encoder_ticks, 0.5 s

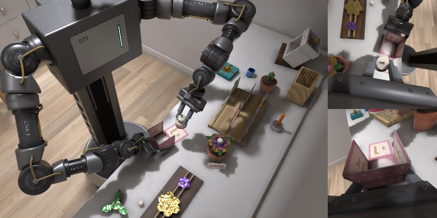R joints 43 30 -87 106 -23 -15 -134, 389 34 816, 9 82 -57, 99 -11 0, 91. L joints 86 44 -101 123 -50 -3 -104, 428 136 952, 1 -50 -86, -100 -1 -1, 32. Torso joints 783. Camera 823 -320 1806, -45 40 -80, 67 74 0
2540,2392,1064,3252,1785,1881,524,91,3029,2547,902,3451,1474,2010,864,32,783

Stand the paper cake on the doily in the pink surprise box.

2541,2392,1064,3253,1785,1880,525,89,2918,2526,869,3403,1523,1965,711,31,782
